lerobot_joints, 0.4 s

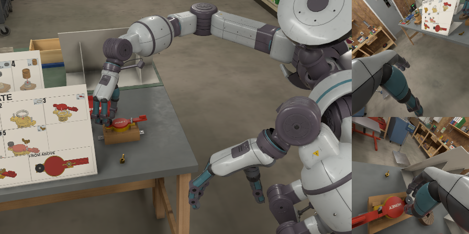R joints 129 43 -93 90 105 -52 -21, 837 -95 89, 2 4 -100, 45 89 4, 32, tips 21 32 153, 34 84 155, 9 84 154. L joints 24 72 56 131 85 -102 26, 480 496 265, 0 0 -100, -100 0 0, 119, tips 21 14 152, 30 -130 154, 6 -130 154. Torso joints 284. Base. Camera 606 1170 925, -1 -83 -55, -100 1 0
{"right_j1.pos": 129.2, "right_j2.pos": 43.2, "right_j3.pos": -93.0, "right_j4.pos": 90.0, "right_j5.pos": 105.4, "right_j6.pos": -51.7, "right_j7.pos": -21.2, "right_grip.pos": 27, "right_thumb_x.pos": 20.9, "right_thumb_y.pos": 31.5, "right_thumb_z.pos": 153.2, "right_index_x.pos": 34.0, "right_index_y.pos": 84.0, "right_index_z.pos": 154.9, "right_middle_x.pos": 9.4, "right_middle_y.pos": 84.2, "right_middle_z.pos": 154.1, "left_j1.pos": 24.3, "left_j2.pos": 72.4, "left_j3.pos": 55.9, "left_j4.pos": 130.8, "left_j5.pos": 85.0, "left_j6.pos": -101.9, "left_j7.pos": 26.3, "left_grip.pos": 100, "left_thumb_x.pos": 21.4, "left_thumb_y.pos": 13.5, "left_thumb_z.pos": 151.9, "left_index_x.pos": 29.9, "left_index_y.pos": -129.6, "left_index_z.pos": 153.6, "left_middle_x.pos": 5.7, "left_middle_y.pos": -130.1, "left_middle_z.pos": 154.5, "t1.pos": 284.2, "forward.pos": 0.0, "left.pos": 0.0, "turn_left.pos": 0.0}

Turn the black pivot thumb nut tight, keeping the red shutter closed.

{"right_j1.pos": 122.7, "right_j2.pos": 33.6, "right_j3.pos": -83.2, "right_j4.pos": 70.9, "right_j5.pos": 122.2, "right_j6.pos": -78.7, "right_j7.pos": -68.6, "right_grip.pos": 27, "right_thumb_x.pos": 21.1, "right_thumb_y.pos": 31.5, "right_thumb_z.pos": 153.2, "right_index_x.pos": 33.9, "right_index_y.pos": 83.4, "right_index_z.pos": 154.8, "right_middle_x.pos": 9.4, "right_middle_y.pos": 84.6, "right_middle_z.pos": 154.1, "left_j1.pos": 24.0, "left_j2.pos": 72.0, "left_j3.pos": 55.6, "left_j4.pos": 130.9, "left_j5.pos": 84.6, "left_j6.pos": -101.7, "left_j7.pos": 26.1, "left_grip.pos": 100, "left_thumb_x.pos": 21.4, "left_thumb_y.pos": 13.5, "left_thumb_z.pos": 151.9, "left_index_x.pos": 29.9, "left_index_y.pos": -129.6, "left_index_z.pos": 153.6, "left_middle_x.pos": 5.7, "left_middle_y.pos": -130.1, "left_middle_z.pos": 154.5, "t1.pos": 288.9, "forward.pos": 0.1, "left.pos": -0.1, "turn_left.pos": 0.0}
